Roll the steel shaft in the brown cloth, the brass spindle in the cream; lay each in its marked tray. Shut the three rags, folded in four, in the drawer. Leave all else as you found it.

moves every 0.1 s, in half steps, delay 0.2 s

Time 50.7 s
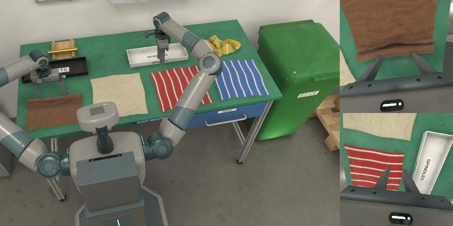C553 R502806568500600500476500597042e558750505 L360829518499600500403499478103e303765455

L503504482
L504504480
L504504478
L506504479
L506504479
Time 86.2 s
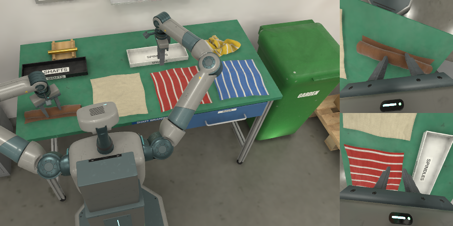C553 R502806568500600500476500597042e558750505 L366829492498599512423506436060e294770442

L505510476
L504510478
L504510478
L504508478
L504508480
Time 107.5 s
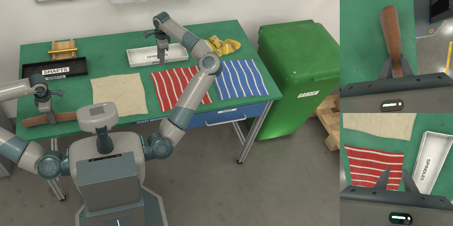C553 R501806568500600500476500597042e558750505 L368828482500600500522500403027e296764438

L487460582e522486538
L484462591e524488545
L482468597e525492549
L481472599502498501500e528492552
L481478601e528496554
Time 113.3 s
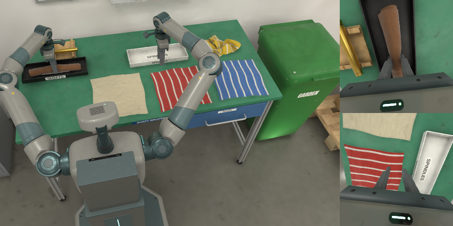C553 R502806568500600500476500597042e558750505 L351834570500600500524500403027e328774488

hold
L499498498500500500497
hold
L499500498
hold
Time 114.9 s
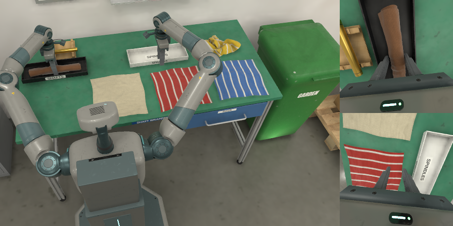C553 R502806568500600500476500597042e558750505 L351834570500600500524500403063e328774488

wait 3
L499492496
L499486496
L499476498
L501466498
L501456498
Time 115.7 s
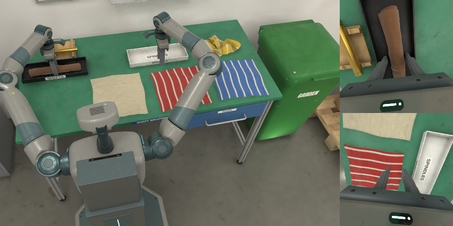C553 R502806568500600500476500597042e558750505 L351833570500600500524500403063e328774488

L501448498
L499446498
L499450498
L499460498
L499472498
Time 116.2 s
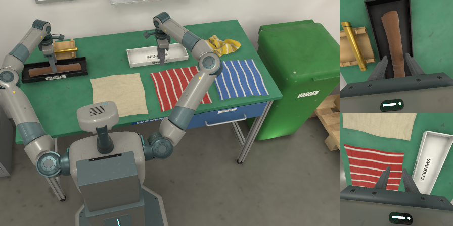C553 R502806568500600500476500597042e558750505 L351824570500600500524500403063e330770488

L501484498
hold
hold
hold
L501496511506500502500
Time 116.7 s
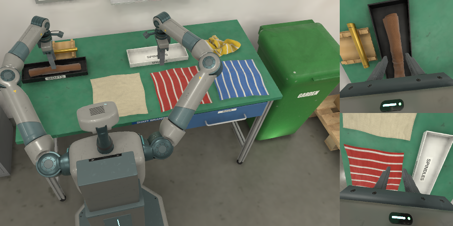C553 R502806568500600500476500597042e558750505 L351820570500600500524500403063e332768488

L503494526510500503493
L508490557519500506500
L513486583527500506494
L519482606533500508500
L520480618537500509495
L518484618537500509500
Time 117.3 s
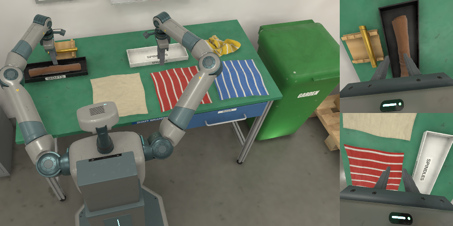C553 R502806568500600500476500597042e558750505 L353819579497599510524510403050e335768490

L515492606535500508500
L509506582527500506500
L506518558
L500524535510500503500
L499522518
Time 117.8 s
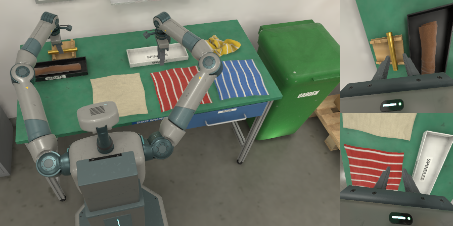C553 R502806568500600500476500597042e558750505 L356817600493595530523531408045e345770497

L498512508
hold
hold
L499500498
hold
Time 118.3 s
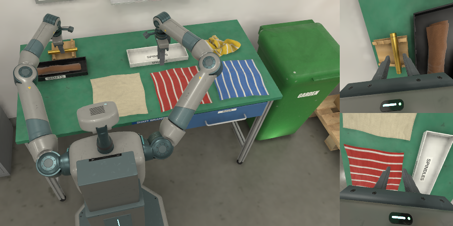C553 R502806568500600500476500597042e558750505 L356821604492594533523534409045e347773499

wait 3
L499502498
L498508499
L497516503
L496522505
L496526507
L496528507
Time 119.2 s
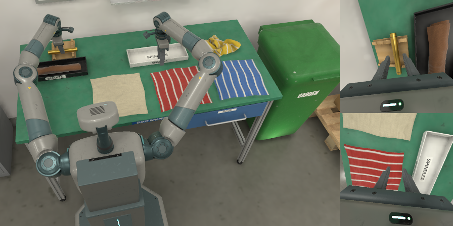C553 R502806568500600500476500597042e558750505 L356823604492594533523534409045e347774499

L498528508
L498528508
L498524506
L497520503
hold
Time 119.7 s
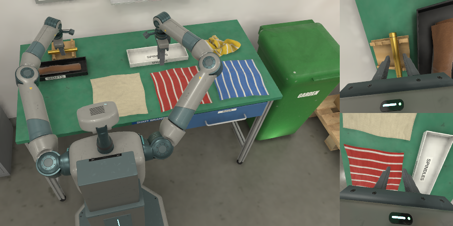C553 R502806568500600500476500597042e558750505 L355828606492594533523534409045e347777501

hold
hold
hold
L499498498500500500486
hold
hold
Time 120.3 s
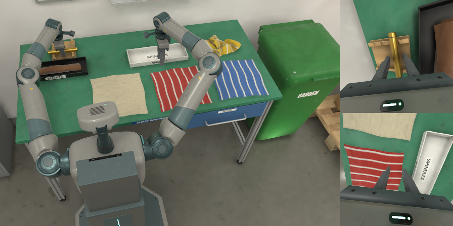C553 R502806568500600500476500597042e558750505 L355831607492594533523534409045e347778501

hold
L501498496500500500488
hold
L501498496502500501490
L501498496502500501490
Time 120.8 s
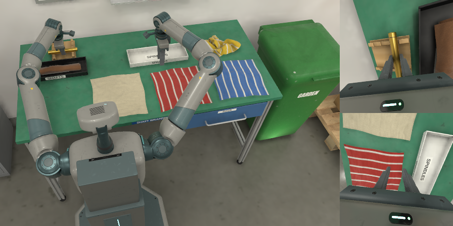C553 R502806568500600500476500597042e558750505 L355831607492594533523534409023e347778501

L499498496500500500490
hold
hold
hold
hold
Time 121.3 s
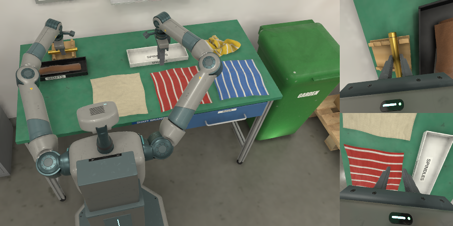C553 R502806568500600500476500597042e558750505 L355831607491594533523534409023e347778501

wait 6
L500494494
L500488492
L501476488
L503464484
L504448480
L505442476e503468488
L515438471500500500500
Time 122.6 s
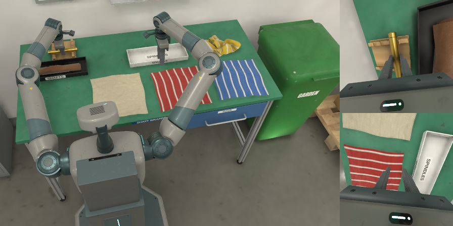C553 R502806568500600500476500597042e558750505 L355829606492594532523533409023e347777501

L525440466496500499500
L544448457492500498500
L563456448488500497500
L581466438485500495500
L592472433483500495500
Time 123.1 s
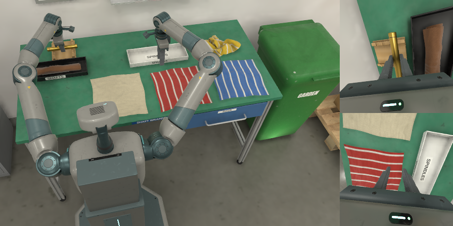C553 R502806568500600500476500597042e558750505 L359819601492595531523532408023e347770498

L598480429483500495500
L603488426485500495500
L603496426487500496500
L604500424488500497500
L602506424488500497500
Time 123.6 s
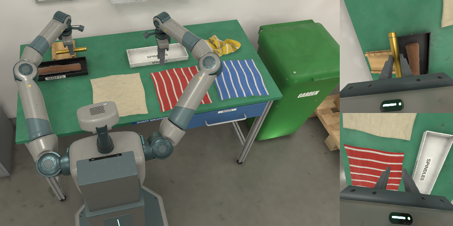C553 R502806568500600500476500597042e558750505 L376815589495598521524521405023e350765496

L602506424490500497500e519484499
L601508425490500497500e523484500
L601506425490502497500e527484502
L601508425490502497500e530488505
L601508425490500497500e533490508
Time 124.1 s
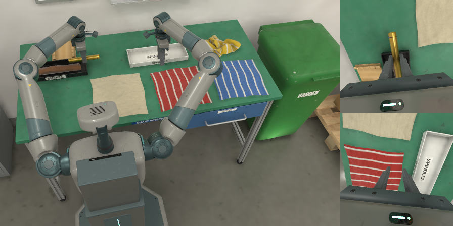C553 R502806568500600500476500597042e558750505 L396816576496599514524514404023e352761495

L601508425490500497500e537492509
L601506425490500497500e541492508
L601506425488500497500e545492509
L601506425490500497500e547494510
L596510428490500497500e547494510
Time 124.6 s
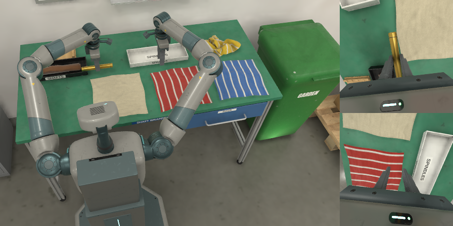C553 R502806568500600500476500597042e558750505 L416819562498600507524508403023e358758496

L589514430492500498500
L577520435492500498500
L567526442
L553532449
L539534459
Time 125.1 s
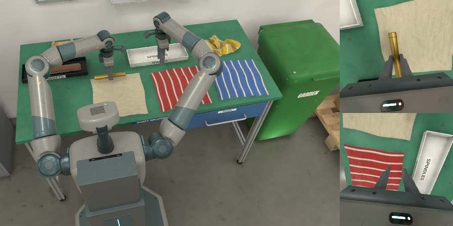C553 R502806568500600500476500597042e558750505 L435822549499600501524502403023e366756497

L526534468
L517532478
L508526486
L504520493
L501512496
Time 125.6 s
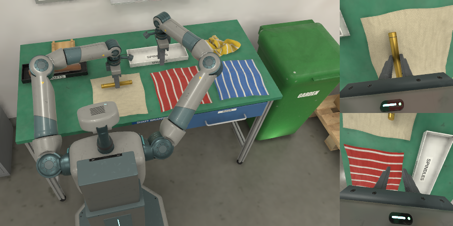C553 R502806568500600500476500597042e558750505 L443830541500600500524500403023e369758499

L499508498
hold
hold
hold
hold
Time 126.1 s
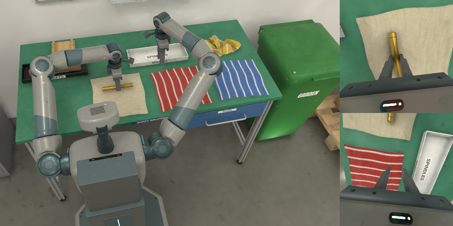C553 R502806568500600500476500597042e558750505 L443834541500600500524500403023e369760499

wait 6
L499496498
L499498498
hold
L499498498
L499498498
L499500498
hold
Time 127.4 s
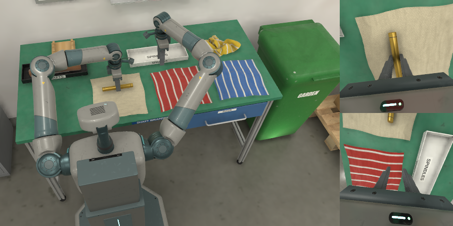C553 R502806568500600500476500597042e558750505 L443834541500600500524500403023e369760500

L499498498
L499498498
L499498498
L499500498
L499502498
L499494498
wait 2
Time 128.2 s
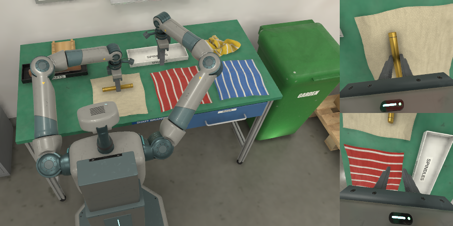C553 R502806568500600500476500597042e558750505 L443835541500600500524500403023e369760500

hold
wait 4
L499494498500500500507
hold
L499498498500500500510
L499498498500500500504
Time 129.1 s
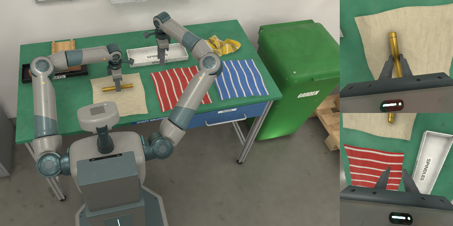C553 R502806568500600500476500597042e558750505 L443835541500600500524500403023e369760500

hold
L499502498
L499500498500500500507
hold
L499498498500500500505
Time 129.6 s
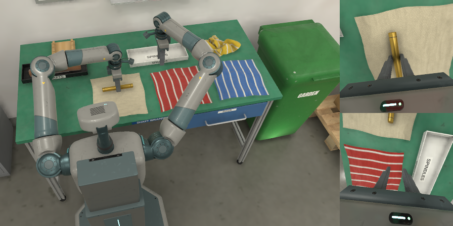C553 R502806568500600500476500597042e558750505 L443835541500600500524500403029e369760500

hold
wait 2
R497500497 L499490498
R492502498 L499478498
R484508499 L492462500
R471514500500500500497 L484452506
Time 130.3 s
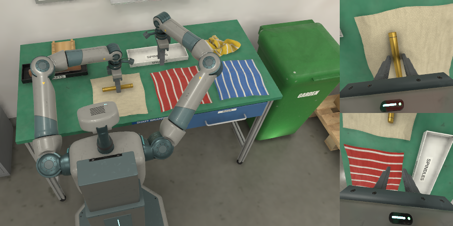C553 R502806568500600500476500597042e558750505 L443835541500600500524500403039e369761500

R452524499 L465448513
R434534497500500500497 L448450520501500498496
R418542495 L427462529
R405546491e444498534 L409476534
R398550491e437496536 L399488539
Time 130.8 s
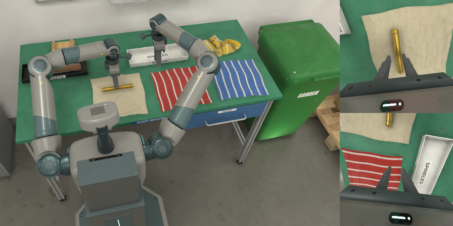C553 R496810568500600500476500597036e555750508 L439827543500600500524500403035e367758498

R396552490502500501496e433498537 L397496539500500500497
R405554489e437504536 L406504535
R415554490e442508533 L420512531
R432552490 L439520522
R448550491499500502500 L456528514
